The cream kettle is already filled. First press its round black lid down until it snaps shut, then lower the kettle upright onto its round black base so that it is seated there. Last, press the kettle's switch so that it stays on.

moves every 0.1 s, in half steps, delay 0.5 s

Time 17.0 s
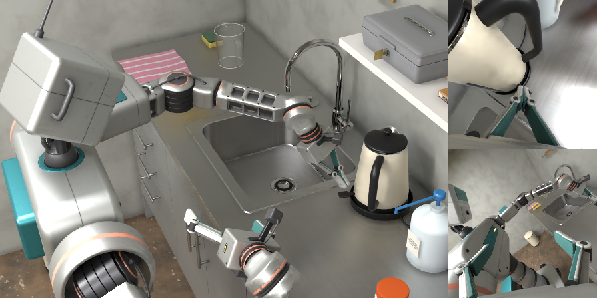C535 R486741529464524590587543524144e483802444 L567816651550587493430535437000e452749674

L500512500
L501522499
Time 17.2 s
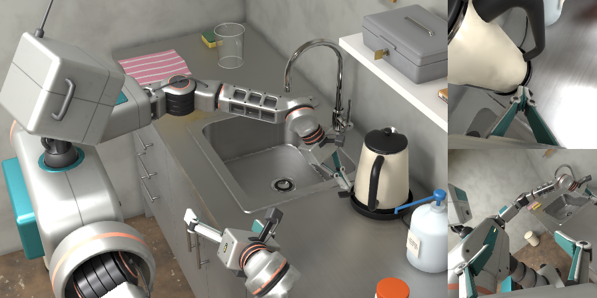C535 R486741529464524590587543524144e483802444 L568817652549587493430535437000e453750672

L501530499
L501528499
L500524500
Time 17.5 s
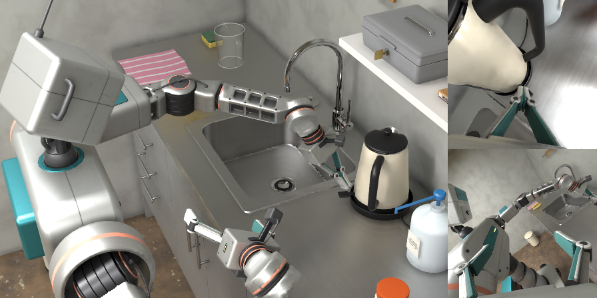C535 R486741529464524590587543524144e483802444 L568817652549587494430535437000e453750671

L499524499
L500522500
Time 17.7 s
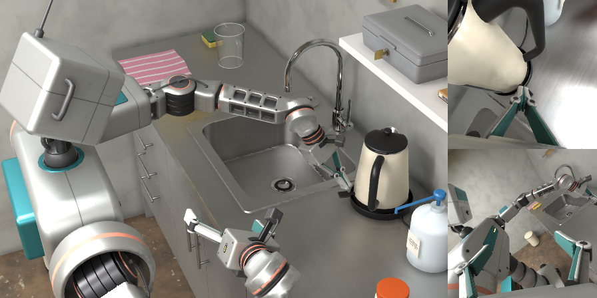C535 R486741528464524590587543524144e483802444 L568818652550587494430535437000e453751672

L500528500
hold
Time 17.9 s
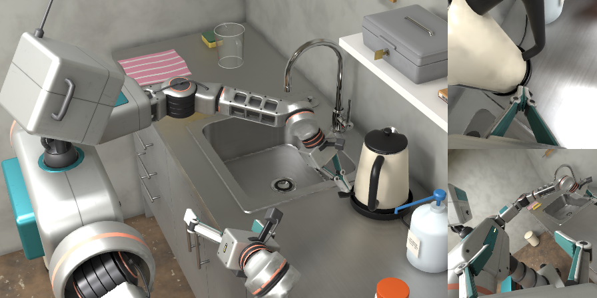C535 R486741529464524590587543524144e483802444 L568821652550587494430535437000e454752671

L500510500
hold
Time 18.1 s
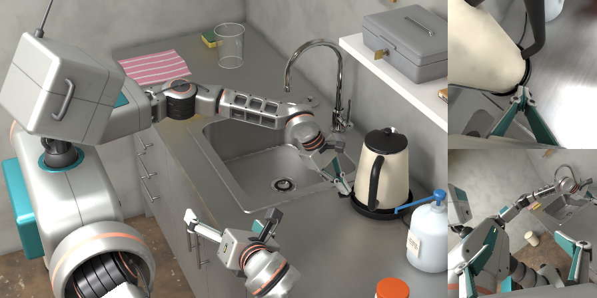C535 R486741529464524590587543524144e483802444 L568822651550587494430535437000e454753671

hold
L489486501
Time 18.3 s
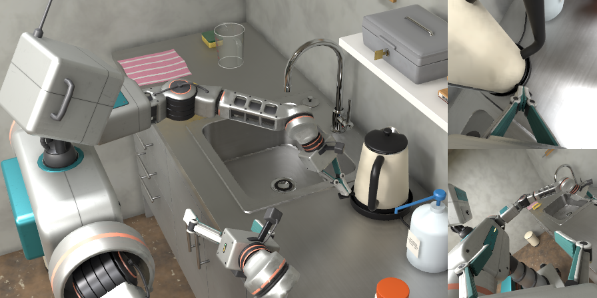C535 R486741528464524590587543524144e483802444 L568824651550587494431535437000e454754671

L473460503
L448430507
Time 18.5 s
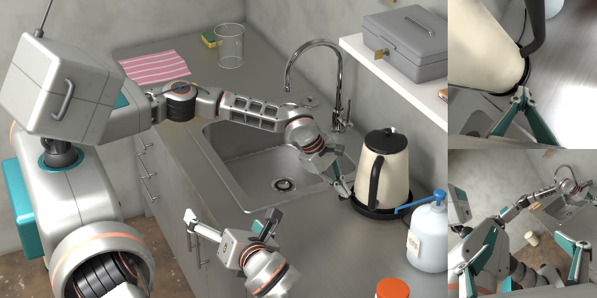C535 R486741528464524590587543524144e483802444 L568825651550586494431536437000e454755671

L428404510500500500540
L416394512500502500540
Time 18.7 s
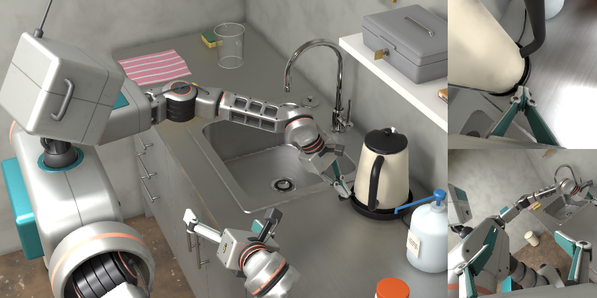C535 R486741528464524590587543524144e483802444 L568825651550586494431536437000e454755671

L416394510499502501540
L427408509500500503540
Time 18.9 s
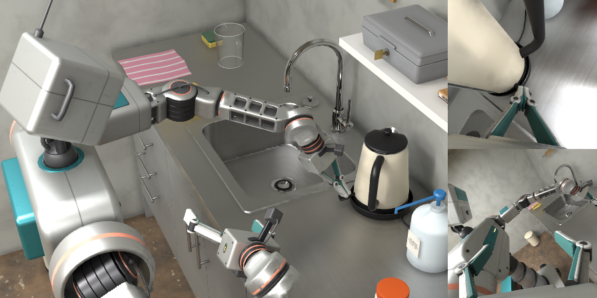C535 R486741528464524590587543524144e483802444 L568824651550587494430535438000e454755671

L444428505500500503540
L466456502500500503540
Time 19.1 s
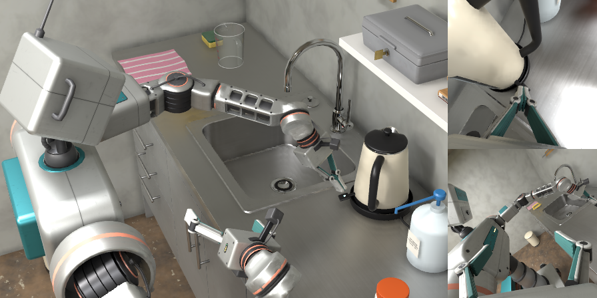C535 R486741529464524590587543524144e483802444 L563818652550586494431536437000e451751676

L485478502499500501535
hold
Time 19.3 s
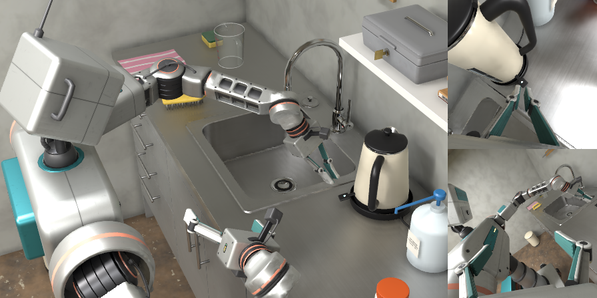C535 R486741528464524590587543524144e483802444 L556809653550586494431536438023e446744683

hold
hold
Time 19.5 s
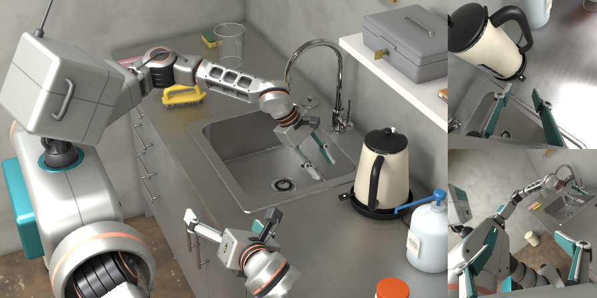C535 R486741529464524590587543524144e483802444 L550801654550586494431536438055e441738689

hold
hold
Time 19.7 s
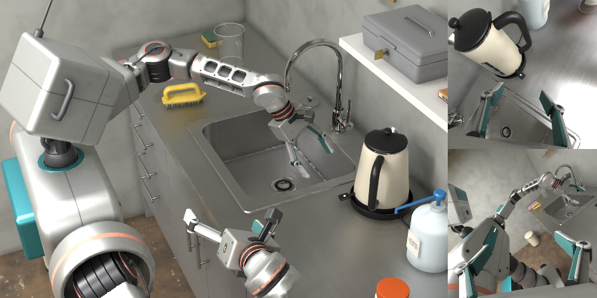C535 R486741528464524590587543524144e483802444 L547798654550586494430536438097e438735691

hold
hold
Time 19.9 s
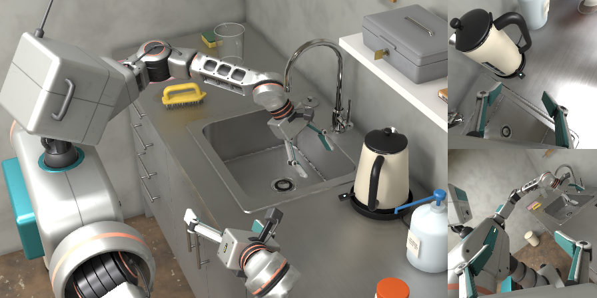C535 R486741529464524590587543524144e483802444 L547797654550587494431535437099e437734692

hold
hold
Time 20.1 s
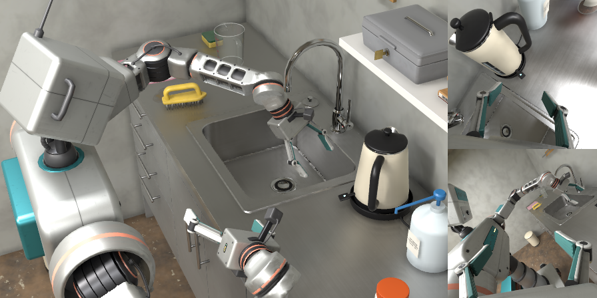C535 R486741529464524590587543524144e483802444 L547797654550587494430535437099e437734692

hold
hold
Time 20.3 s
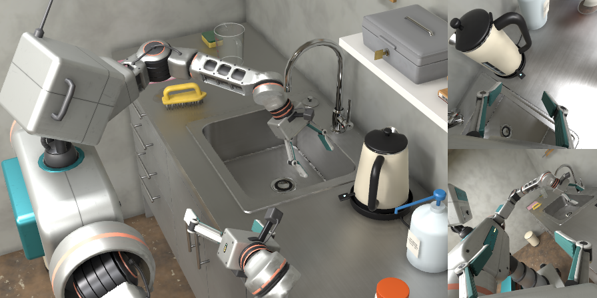C535 R486741529464524590587543524144e483802444 L547797654550587494430535437099e437734692

hold
hold
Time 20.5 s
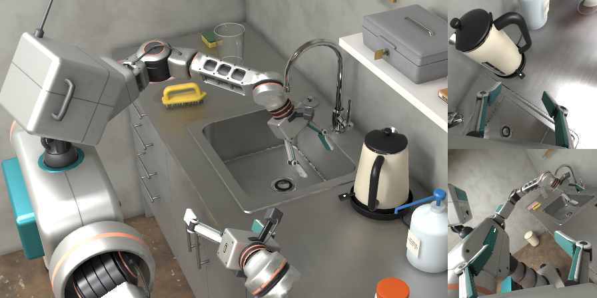C535 R486741529464524590587543524144e483802444 L547797654550587494430535437099e437734692

hold
hold
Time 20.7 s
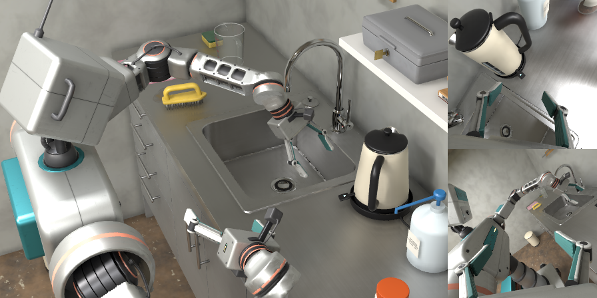C535 R486741529464524590587543524144e483802444 L547797654550587494430535437099e437734692

done
